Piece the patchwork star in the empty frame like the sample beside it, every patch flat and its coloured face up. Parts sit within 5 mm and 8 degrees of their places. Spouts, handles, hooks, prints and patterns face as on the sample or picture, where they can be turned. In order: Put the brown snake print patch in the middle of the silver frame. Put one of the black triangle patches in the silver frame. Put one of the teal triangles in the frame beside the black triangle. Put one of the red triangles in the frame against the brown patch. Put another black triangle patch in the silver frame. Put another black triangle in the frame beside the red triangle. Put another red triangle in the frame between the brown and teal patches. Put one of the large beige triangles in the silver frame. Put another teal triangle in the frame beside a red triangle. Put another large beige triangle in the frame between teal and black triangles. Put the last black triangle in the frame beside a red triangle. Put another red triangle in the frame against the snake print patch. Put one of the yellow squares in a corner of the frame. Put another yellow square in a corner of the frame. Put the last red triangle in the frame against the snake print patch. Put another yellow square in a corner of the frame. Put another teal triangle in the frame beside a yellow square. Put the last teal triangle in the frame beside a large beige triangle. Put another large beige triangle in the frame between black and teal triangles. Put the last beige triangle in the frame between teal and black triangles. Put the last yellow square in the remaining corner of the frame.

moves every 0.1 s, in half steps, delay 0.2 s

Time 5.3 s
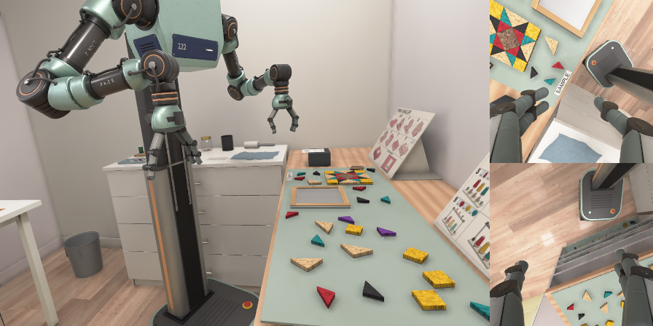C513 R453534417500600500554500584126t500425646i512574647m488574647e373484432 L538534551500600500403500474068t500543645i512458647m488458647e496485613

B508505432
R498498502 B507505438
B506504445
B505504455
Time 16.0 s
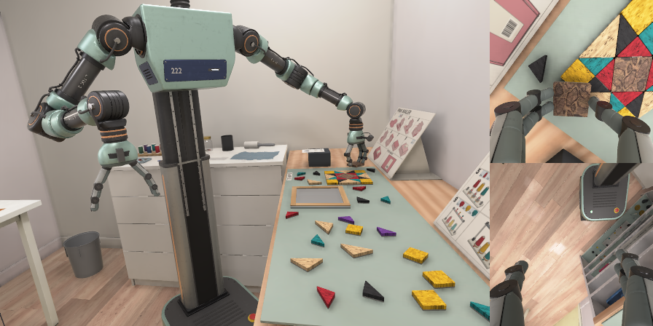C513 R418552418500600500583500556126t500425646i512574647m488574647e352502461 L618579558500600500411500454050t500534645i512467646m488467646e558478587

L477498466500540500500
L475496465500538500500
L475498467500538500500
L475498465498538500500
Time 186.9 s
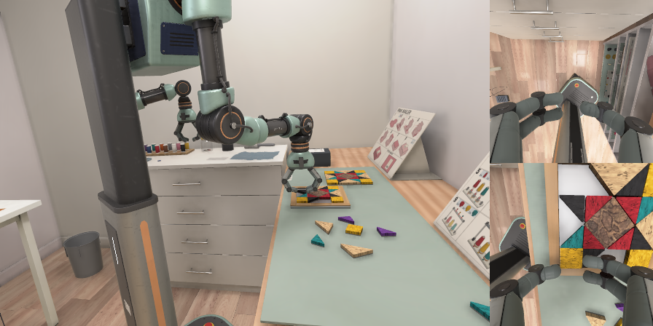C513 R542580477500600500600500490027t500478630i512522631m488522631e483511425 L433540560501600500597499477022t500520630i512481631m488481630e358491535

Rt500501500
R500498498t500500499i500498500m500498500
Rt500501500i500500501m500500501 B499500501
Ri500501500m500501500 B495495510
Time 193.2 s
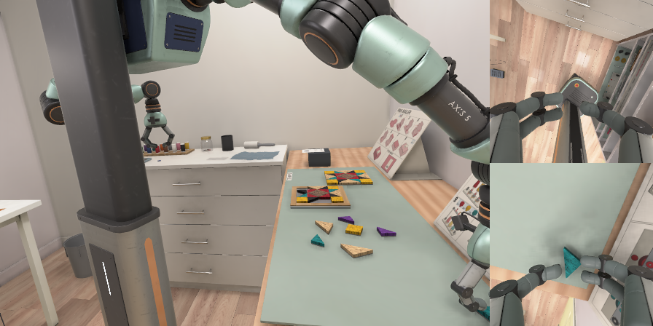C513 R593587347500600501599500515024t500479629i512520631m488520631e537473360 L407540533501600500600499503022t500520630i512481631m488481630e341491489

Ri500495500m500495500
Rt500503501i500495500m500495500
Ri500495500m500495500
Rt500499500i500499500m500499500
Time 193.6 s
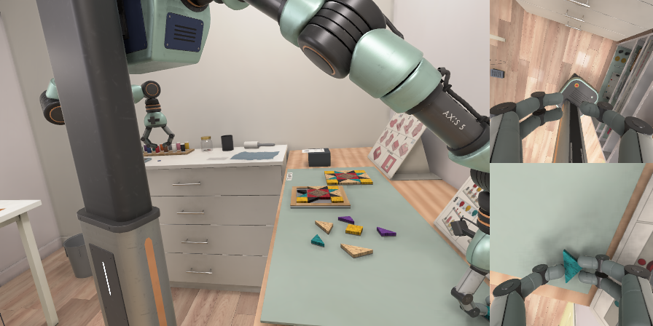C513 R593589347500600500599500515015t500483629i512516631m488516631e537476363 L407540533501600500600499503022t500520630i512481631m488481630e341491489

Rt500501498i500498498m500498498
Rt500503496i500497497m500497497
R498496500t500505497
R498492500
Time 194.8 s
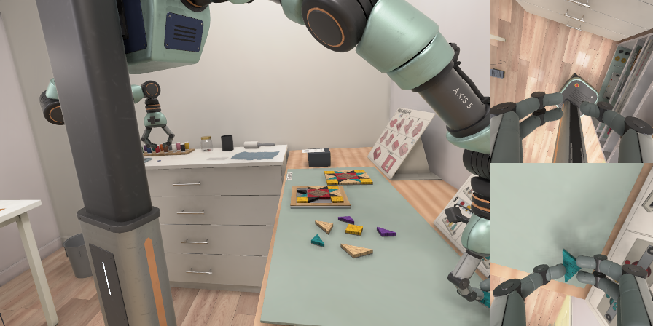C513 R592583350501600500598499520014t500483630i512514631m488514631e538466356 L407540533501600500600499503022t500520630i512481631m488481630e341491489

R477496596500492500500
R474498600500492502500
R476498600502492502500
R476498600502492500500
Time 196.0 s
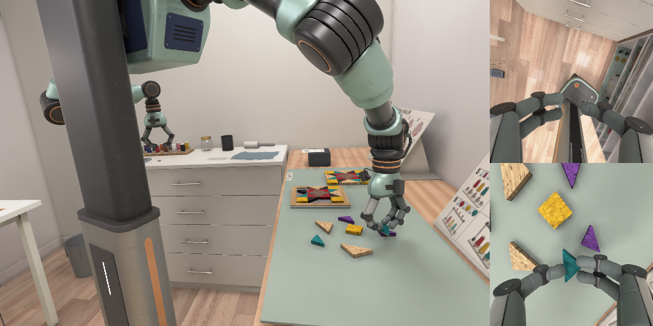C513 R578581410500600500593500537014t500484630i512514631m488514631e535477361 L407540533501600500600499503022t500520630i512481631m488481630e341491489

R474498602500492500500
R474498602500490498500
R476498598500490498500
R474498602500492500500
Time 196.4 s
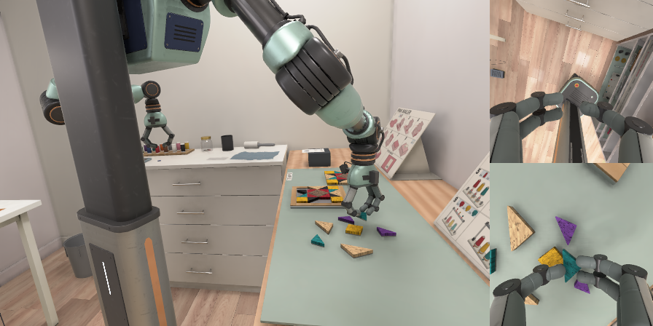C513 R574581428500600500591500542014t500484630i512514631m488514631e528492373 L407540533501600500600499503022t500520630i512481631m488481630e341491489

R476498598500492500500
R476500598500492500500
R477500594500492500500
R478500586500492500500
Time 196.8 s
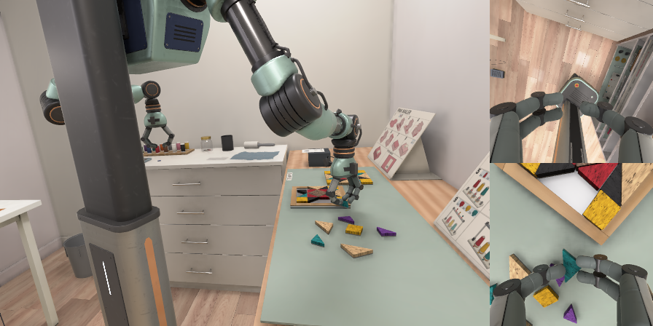C513 R568581452500600500587500549014t500484630i512514631m488514631e521503391 L407540533501600500600499503022t500520630i512481631m488481630e341491489

R481502569500492500500
R487504551500494500500
R491504529
R496502516502498500500
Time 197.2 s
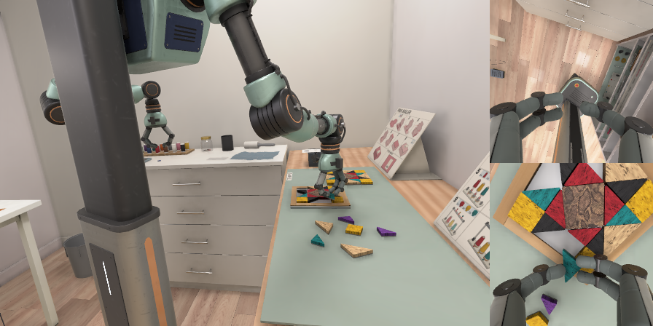C513 R564582469500600500585500553014t500484630i512514631m488514631e516507409 L407540533501600500600499503022t500520630i512481631m488481630e341491489

R500502504
hold
hold
hold
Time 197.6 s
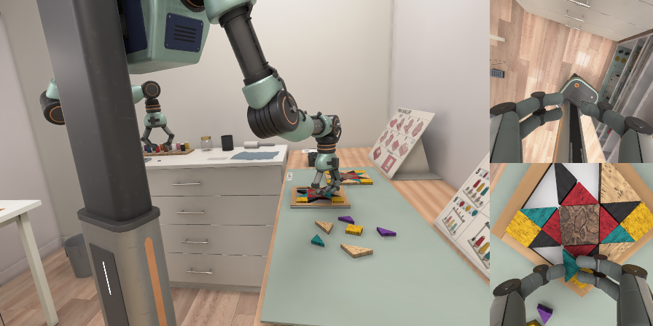C513 R563583475500600500583500555014t500484630i512514631m488514631e516508413 L407540533501600500600499503022t500520630i512481631m488481630e340491489

hold
hold
R498500496
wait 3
R500498498
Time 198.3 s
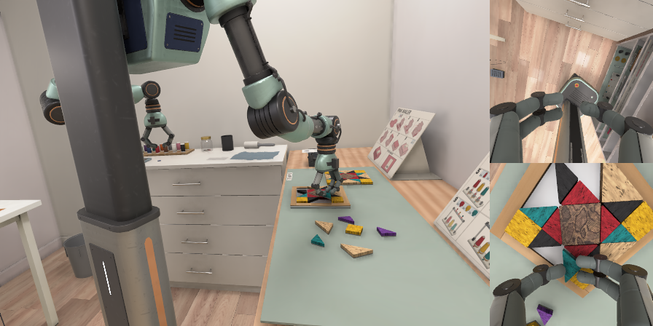C513 R563583475500600500583500555014t500484630i512514631m488514631e515508413 L407540533501600500600499503022t500520630i512481631m488481630e340491489

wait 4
R498500496500498498500
R499504494
R496506496
R498508498
R500508500
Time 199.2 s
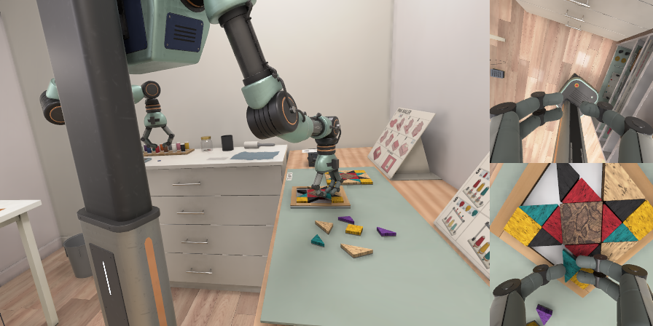C513 R563584474501600500583499556014t500484630i512514631m488514631e515508413 L407540533501600500600499503022t500520630i512481631m488481630e340491489

R504508502
hold
Rt500504498i500496498m500496498
Rt500501499i500499499m500499499
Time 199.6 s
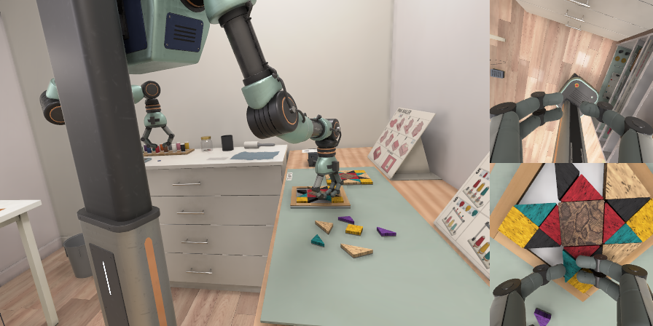C513 R563585475501600500583499556014t500484630i512514631m488514631e515508414 L407540533501600500600499503022t500520630i512481631m488481630e340491489

Rt500499500i500501500m500501500
Rt500498500i500503500m500503500
Rt500496500i500504500m500504500
Rt500497500i500504500m500504500
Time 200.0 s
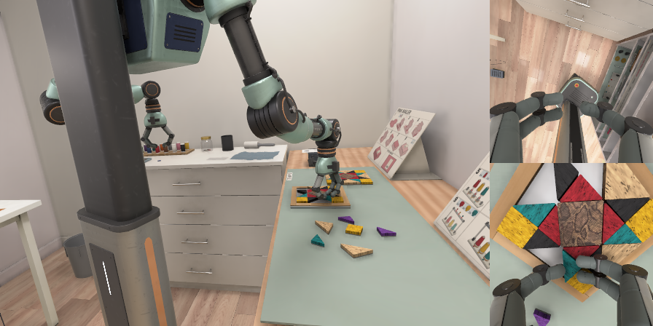C513 R563586475501600500583499556015t500483630i512514631m488515631e515508414 L407540533501600500600499503022t500520630i512481631m488481630e340491489

Rt500499500m500502500
R498496498
R498488498
R499482494500500502500t500497500i500503500m500503500
R492484475500504502500t500496500m500504500
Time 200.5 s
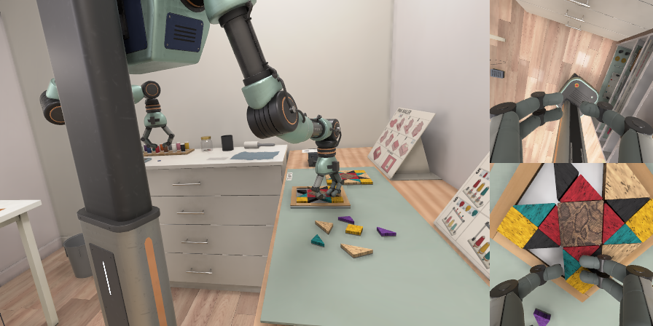C513 R563586475501600500583499556021t500480630i512519631m488518631e515508414 L407540533501600500600499503022t500520630i512481631m488481630e340491489

R483490452498510500500t500497500
R471494429500516500500i500502499m500502499
R464496412500518500500
R461498402500520500500
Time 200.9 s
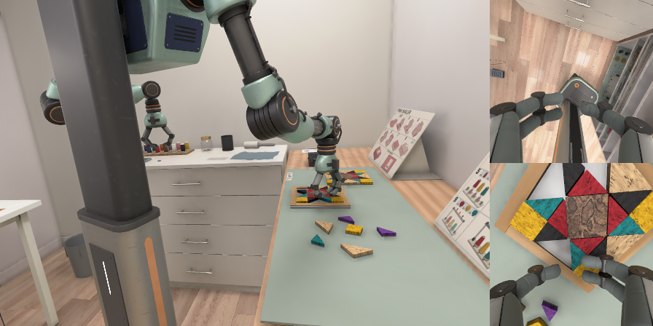C513 R562583472500600500584500554027t500477630i512521631m488521631e514508408 L407540533501600500600499503022t500520630i512481631m488481630e340491489

R463498404500520500500
R463498404500522500500
R463498406500522500500
R461500406500520500500
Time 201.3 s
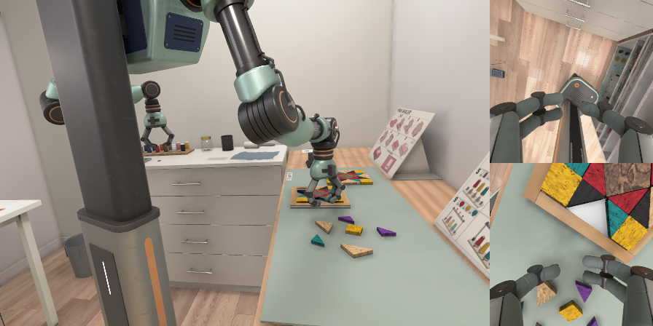C513 R554582451500600500591500541029t500477630i512522630m488522630e511505387 L406540533501600500600499503022t500520630i512481631m488481630e340491489

R463500406500520500500
R463500406500520502500
R463500406500520502500
R466508416500518500500
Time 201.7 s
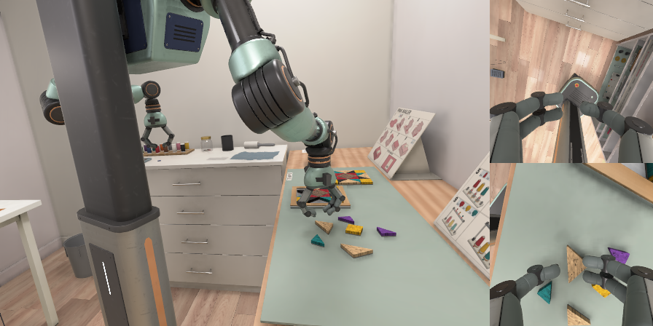C513 R546582432501600500596500526029t500477630i512523630m488522630e510495367 L407540533501600500600499503022t500520630i512481631m488481630e341491489

R472514431500516500500
R484512460500510500500
R492508481
hold
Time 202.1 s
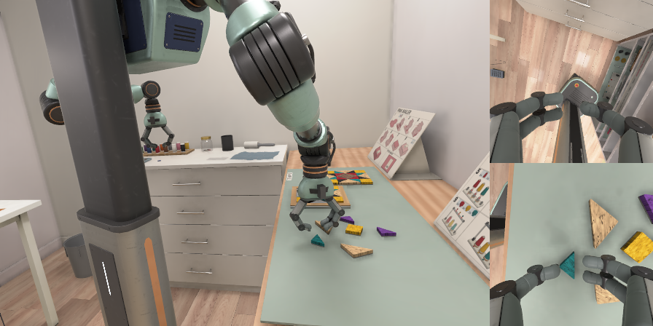C513 R539583416500600500599500515029t500477630i512523630m488522630e511483353 L407540533501600500600499503022t500520630i512481631m488481630e341491489

hold
hold
hold
hold
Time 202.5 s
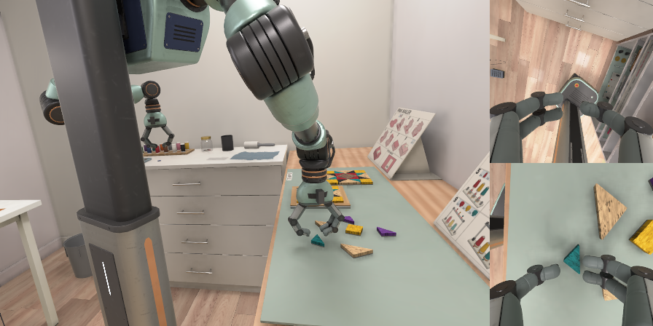C513 R538585412500600500599500511029t500477630i512523630m488522630e510482352 L407540533501600500600499503022t500520630i512481631m488481630e341491489

hold
hold
hold
R500500502
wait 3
R500508500500502500500
R500518500
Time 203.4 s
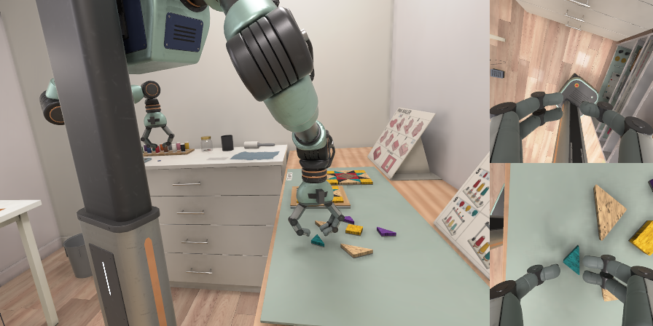C513 R538585412500600500599500512029t500477630i512523630m488522630e510483353 L407540533501600500600499503022t500520630i512481631m488481630e341491489

R498520500
R498516500t500505500i500496500m500496500
Rt500506500i500495500m500495500
hold
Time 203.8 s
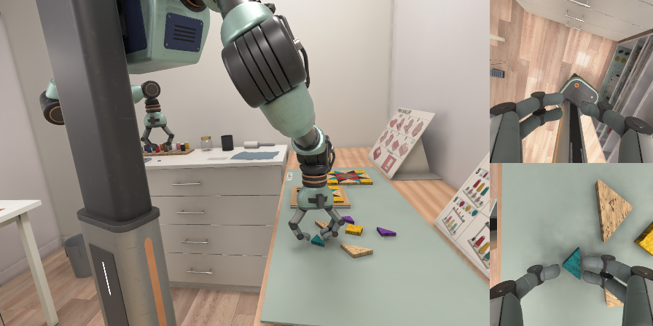C513 R538589412500600500599500511029t500477630i512522630m488522630e508485354 L407540533501600500600499503022t500520630i512481631m488481630e341491489

Rt500503500i500495500m500495500
Rt500498499i500499500m500499500
Rt500500498i500499499m500499499
Rt500503497i500498498m500498498
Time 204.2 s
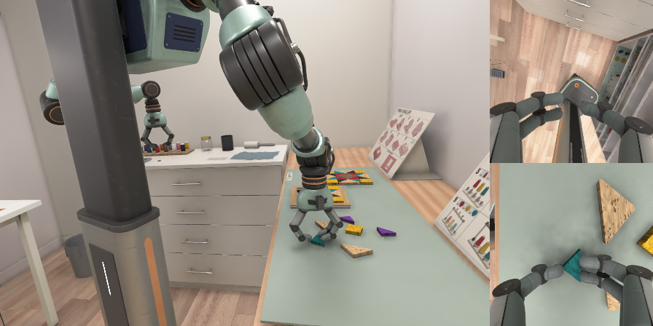C513 R538589413500600500599500511020t500481630i512518631m488518631e507486355 L406540533501600500600499503022t500520630i512481631m488481630e341491489

Rt500505498i500496498m500496498
R500496500
R500494500
R500488500502498500500
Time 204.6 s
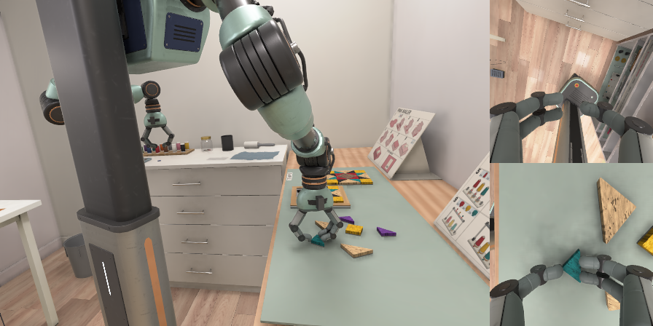C513 R538589412500600500599500511020t500481629i512518630m488518630e507486355 L407540533501600500600499503022t500520630i512481631m488481630e341491489

R500482500502494500500
R501476506500490500500
R502474516500488500500
R505474535500488500500
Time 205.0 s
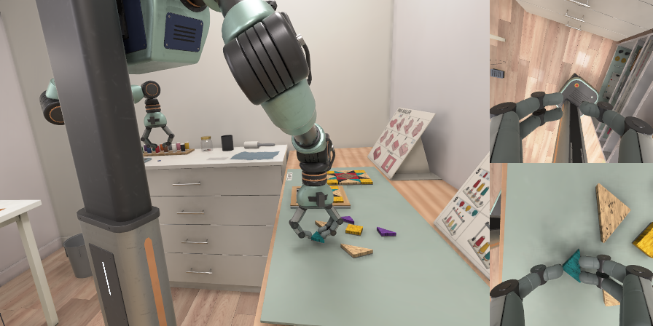C513 R538587412500600500599500513020t500480629i512518630m488518630e509484353 L406540533501600500600499503022t500520630i512481631m488481630e341491489

R507478551500488500500
R511486571500488500500
R514492586500488500500
R516496600500486500500
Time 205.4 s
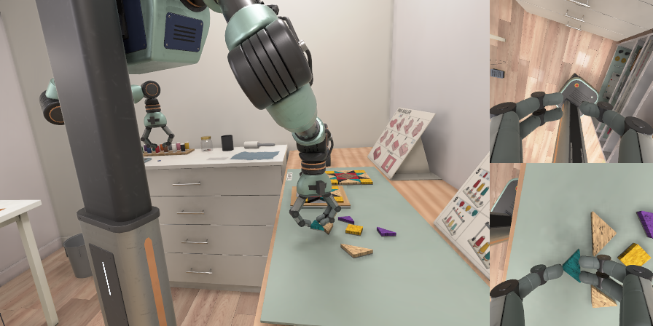C513 R539582421500600500597500522020t500480629i512518630m488518630e510486355 L407540533501600500600499503022t500520630i512481631m488481630e341491489

R518498608500486500500
R518500608500488500500
R518500606500488500500
R518498606500488500500
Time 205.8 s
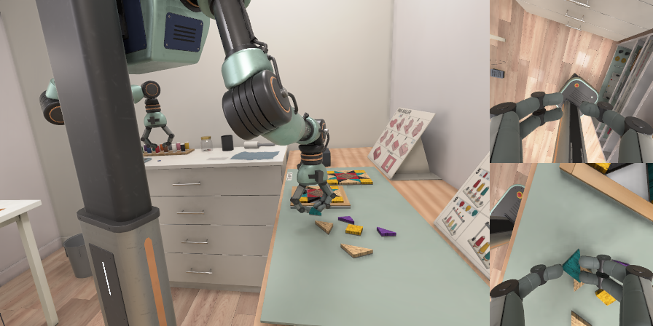C513 R543581442500600500595500531020t500480629i512518630m488518630e505500373 L406540533501600500600499503022t500520630i512481631m488481630e341491489

R516498606500488500500
R516498606500486498500
R518498606500486498500
R518498608500488500500
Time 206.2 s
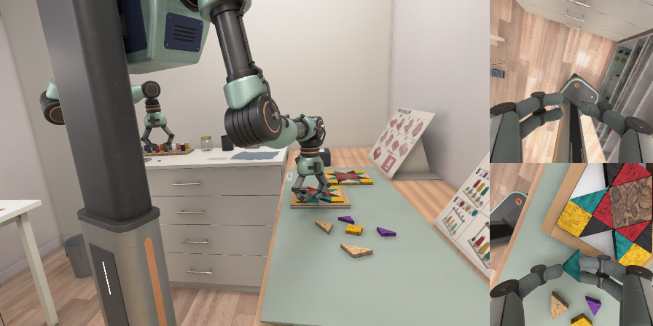C513 R547581465499600500592501540020t500480629i512518630m488518630e503509397 L407540533501600500600499503022t500520630i512481631m488481630e341491489

R518498606500488500500
R517498598502488500500
R514500586502488498500
R509502569502488498500
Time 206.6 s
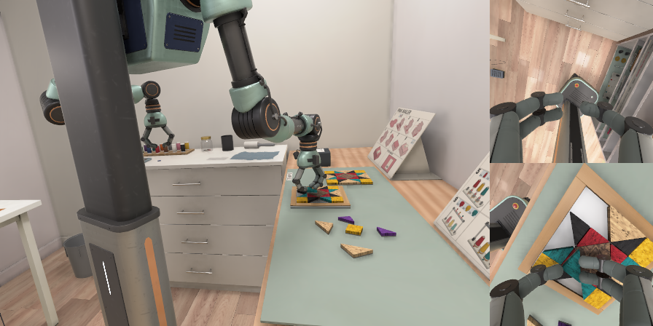C513 R550581488500600499587501548020t500480629i512518630m488518630e506509421 L407540533501600500600499503022t500520630i512481631m488481630e341491489

R507504551500490500500
R505504531500494500500
R505502515
hold
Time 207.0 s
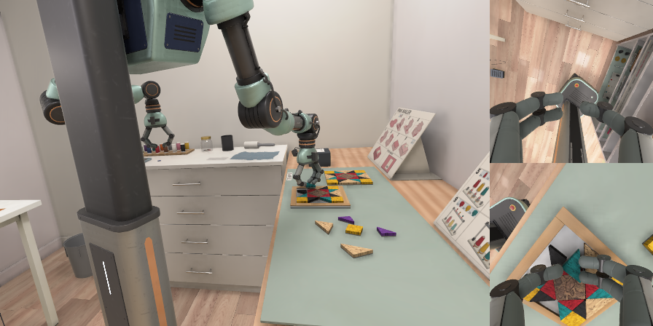C513 R552582501500600500583501555020t500480629i512518630m488518630e509505436 L406540533501600500600499503022t500520630i512481631m488481630e340491489

R500500498502500500500
hold
hold
hold
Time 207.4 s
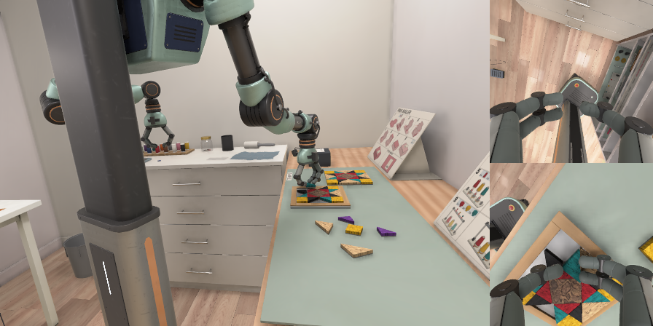C513 R553583503500600500583500556020t500480629i512518630m488518630e510504438 L406540533501600500600499503022t500520630i512481631m488481630e340490489

Rt500506497i500496499m500496499
hold
R500498496
hold
hold
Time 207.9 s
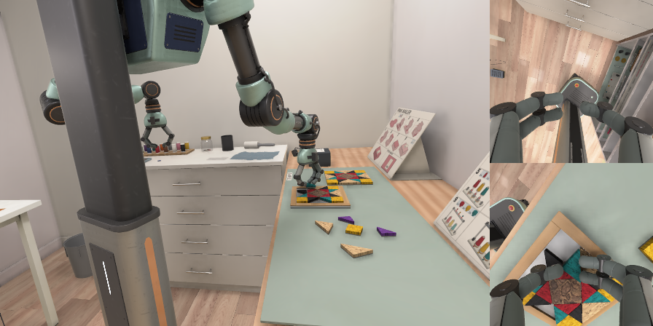C513 R553583503500600500583500556020t500481629i512518630m488518630e510504438 L406540533501600500600499503022t500520630i512481631m488481630e340491489

hold
R500502498
R500504498
R500506498
R500508498
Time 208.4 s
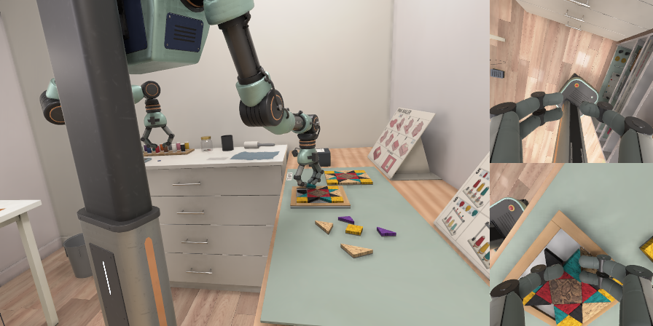C513 R553583502500600500583500555020t500481629i512518631m488518631e510504438 L406540533501600500600499503022t500520630i512481631m488481630e340491489

R502508498
R504506496
R504504496
Rt500504498i500497499m500497499
